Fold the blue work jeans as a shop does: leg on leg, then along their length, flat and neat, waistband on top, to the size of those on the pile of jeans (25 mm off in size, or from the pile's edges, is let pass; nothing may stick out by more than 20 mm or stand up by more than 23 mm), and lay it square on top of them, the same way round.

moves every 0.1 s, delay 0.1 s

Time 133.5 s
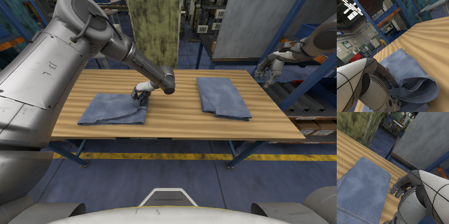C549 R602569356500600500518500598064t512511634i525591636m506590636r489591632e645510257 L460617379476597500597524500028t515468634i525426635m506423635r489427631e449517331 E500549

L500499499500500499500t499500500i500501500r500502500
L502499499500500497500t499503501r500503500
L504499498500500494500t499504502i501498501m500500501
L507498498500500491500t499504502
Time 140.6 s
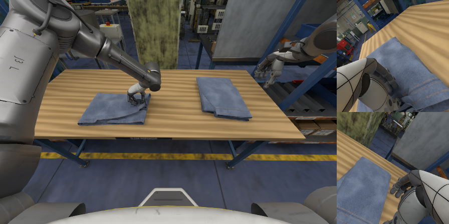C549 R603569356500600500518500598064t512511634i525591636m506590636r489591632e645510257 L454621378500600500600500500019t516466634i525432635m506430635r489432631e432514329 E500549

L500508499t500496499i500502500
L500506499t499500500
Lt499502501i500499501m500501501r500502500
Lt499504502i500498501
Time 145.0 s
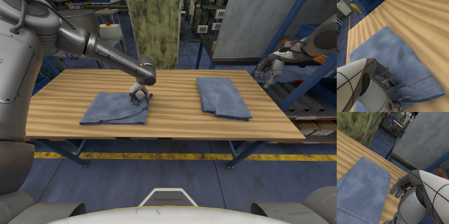C549 R603568356500600500518500598064t512511634i525591636m506590636r489591632e646510257 L461619379524597500597476500041t514477634i525420635m507420635r489421631e421514327 E500549

hold
L499500499
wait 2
L501500499
L503500498
L505500498e509500502
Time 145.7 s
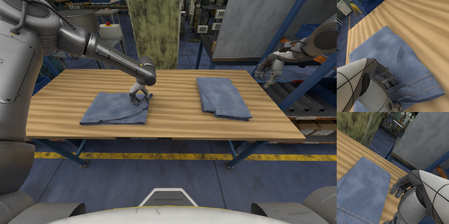C549 R603569356500600500518500598064t512511634i525591636m506590636r489591632e646510257 L461620379524597500597476500041t514477634i525420635m507420635r489421631e422514328 E500549

L508499499e510500502
L510499499
L511500499r500499500
L512500499
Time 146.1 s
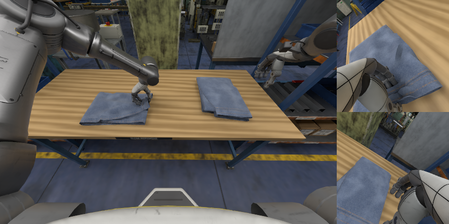C549 R603568356500600500518500598064t512511634i525591636m506590636r489591632e646510257 L465620379524597500597476500041t514477634i525420635m507419635r489420631e424514328 E500549

L512500499
L513500499
L512500499r500499500
L512500499
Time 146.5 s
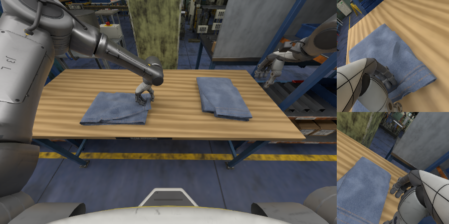C549 R603568356500600500518500598064t512511634i525591636m506590636r489591632e646510257 L469620379524597500597476500041t514477634i525420635m507419635r489418631e428514329 E500549

L512500499t499505500i500496500m499497500r500498500
L513500499t499509500i499492500m499493500r500495500
L512500499t498511500i499487500m499489500r500492500
L511500499t498511500i499485499m500487500r500488500
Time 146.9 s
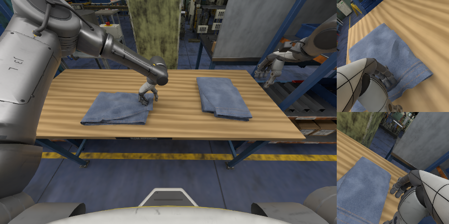C549 R603568356500600500518500598064t512511634i525591636m506590636r489591632e646510257 L474619379524597500597476500050t513481634i525416635m506415635r489414631e432515330 E500549

L510501499t499508500i500487499m500489500r500489500
L507501499m500493500r500493500
L504501498m500498500
Li500499500m500502500r500501500
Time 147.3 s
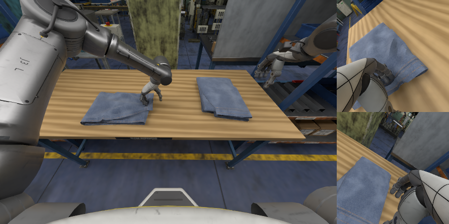C549 R603568356500600500518500598064t512511634i525591636m506590636r489591632e645510257 L479619379523597500597477500077t512492634i525399635m506398635r489399631e435516330 E500549

L500502499i500502501m500504501r500503500
Li500503501m500505501r500504500
Li500504501m500506501r500505500
Li500504500m500507500r500505500
Li500504500m500507500
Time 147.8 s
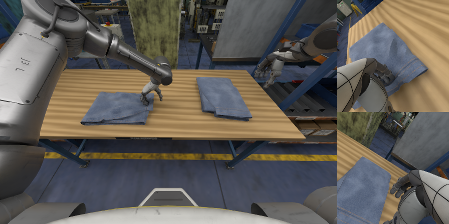C549 R603568356500600500518500598064t512511634i525591636m506590636r489591632e646510257 L479619379523597500597477500076t512493634i525401635m506400635r489401631e435516331 E500549

Li500504500m500506500r500503501
Lm500504501
Lr499502501
Li501502500
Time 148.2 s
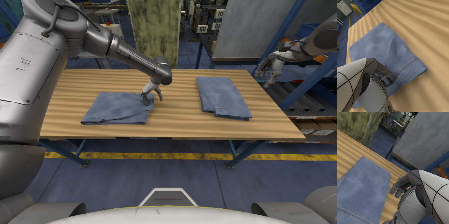C549 R603568356500600500518500598064t512511634i525591636m506590636r489591632e645510257 L479619379523597500597477500070t512493634i525405635m506407635r489405632e435516330 E500549

L500499499m500501500
L500495499m500501500
L500490499m500499500
L500485498r500500499
L501481498i499500500r501499499e503488496
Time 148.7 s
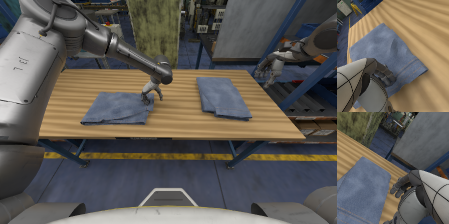C549 R603568356500600500518500598064t512511634i525591636m506590636r489591632e645510257 L479618379524597500597476500070t512493634i525406635m507407636r488406632e435515330 E500549

L502478497500500501500i499499500e505486495
L505478494500501504500
L508479491500503507500i500499500m500500499
L511480489501504510500
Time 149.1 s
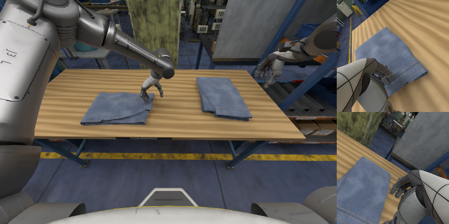C549 R603568356500600500518500598064t512511634i525591636m506590636r489591632e645510257 L480611378523597500597477500070t512493634i525406635m507406636r489405631e436509328 E500549

L512481487501504511500m500499500
L512483487500504510500
L510484489500503508500
L508487491500503507500
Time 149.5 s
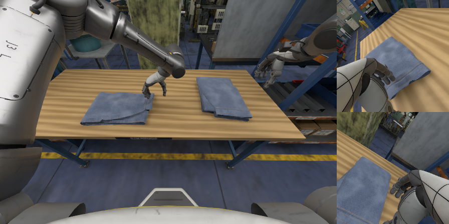C549 R603568356500600500518500598064t512511634i525591636m506590636r489591632e645510257 L485602373508600500599492493071t512493634i525406635m507405635r489405631e445504326 E500549

L505490493500502505500
L503494495500501503500
hold
hold
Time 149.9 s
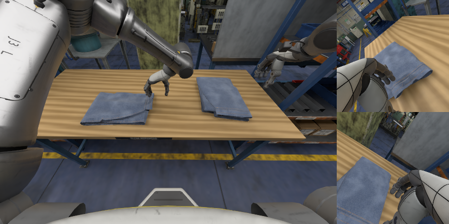C549 R602568356500600500518500598064t512511634i525591636m506590636r489591632e645510257 L487598371500600500600500490071t512493634i525406635m507405635r489405631e450502325 E500549

hold
L494500499t499503500i500497500m500497500r500497500
L488501500t499506500i500493500m500494500r500493500
L480503500500499500500t498509500i500491500m500491500r500491500
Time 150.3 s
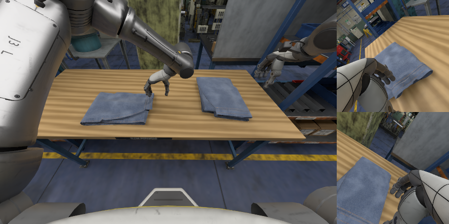C549 R602568356500600500518500598064t512511634i525591636m506590636r489591632e645510257 L487598371500600500600500490072t511493634i525405635m507404635r489404631e450502325 E500549

L474505501t498510500i500490500m500490500r500490500
L468505501500498500500t498511500i500491500m500489500r500491500
L464506501500498500500t499508499i500495500m500492500r500492500
L462506502500498500500i500496499r500495500e477500499
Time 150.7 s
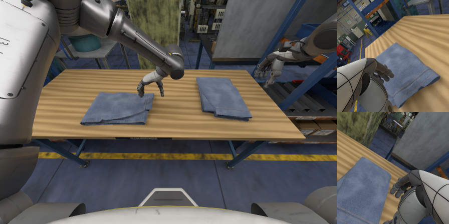C549 R602568356500600500518500598064t512511634i525591636m506590636r489591632e645510257 L477600371500600500600500492098t509506634i525392635m507392636r489392631e443502325 E500549

L462506502500498500500
L463506501500498500500
L463506501500498500500i500499500
L463506501500498500500
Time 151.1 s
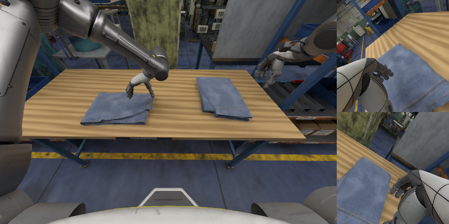C549 R603568356500600500518500598064t512511634i525591636m506590636r489591632e645510257 L464602372500600500600500495104t509510633i525388635m507388636r489387631e432501324 E500549

L462506502501498500500
L462507502501498500500e479503497
L463507501500498501500
L466508501500498500500
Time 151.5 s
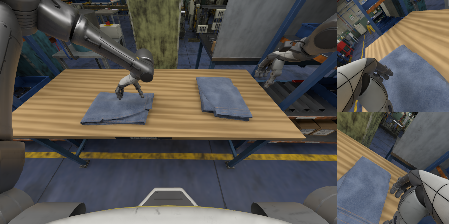C549 R603568356500600500518500598064t512511634i525591636m506590636r489591632e646510257 L447606374500600500600500498104t509510633i525387635m507388636r489387631e422502322 E500549

L470511501500498500500
L481518500
L492523499
L499521499
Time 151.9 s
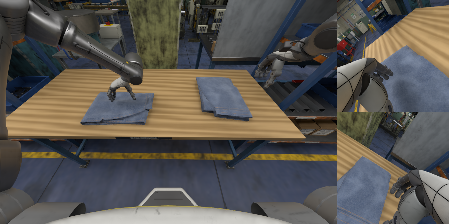C549 R603568356500600500518500598064t512511634i525591636m506590636r489591632e646510257 L436611374500600499600500500104t509510633i525387635m507388636r489387631e415505322 E500549

L500515499
L499508499
L499502499
hold
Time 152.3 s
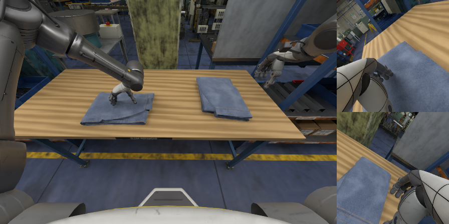C549 R603569356500600500518500598064t512511634i525591636m506590636r489591632e646510257 L435618374500600500600500500104t509510633i525387635m507388636r489387631e415510324 E500549

hold
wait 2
L499501499
L499502499
L499504499
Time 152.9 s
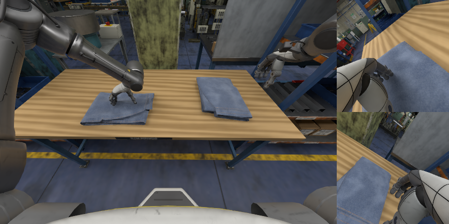C549 R603568356500600500518500598064t512511634i525591636m506590636r489591632e646510257 L435618374500600500600500500104t509510633i525387635m507388636r489387631e416510324 E500549

L499505499
L499507499
L499508499
L499509499e505506504
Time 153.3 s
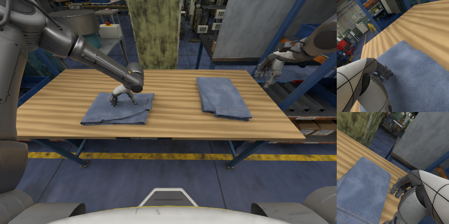C549 R603568356500600500518500598064t512511634i525591636m506590636r489591632e646510257 L435620374500600500600500500104t509510633i525387635m507388636r489387631e416511325 E500549

L499510499m500499500
L499509499
L499509499e496513503
L499508499m501498500e492516503
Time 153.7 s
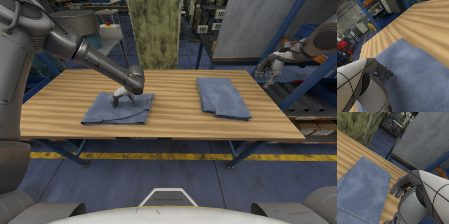C548 R603569356500600500518500598064t512511634i525591636m506590636r489591632e645510258 L435623375500600500600500500104t509509633i525387635m506388635r489387631e417513326 E500549

L498508500e492514502
Lt500501499e496510502
Li500501500
hold
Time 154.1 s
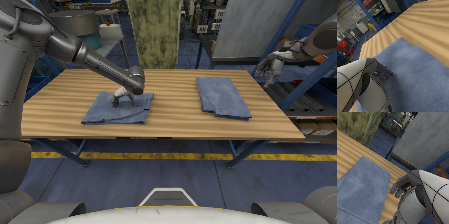C548 R603568356500600500518500598064t512511634i525591636m506590636r489591632e645510258 L435624375499600500600501500104t509510633i525387635m506388635r489387631e414516327 E500549

Lt500499500
Lt500497501m501498501
L498507499t501496501
L498507498500502499500
L498507497500504499500m502498500
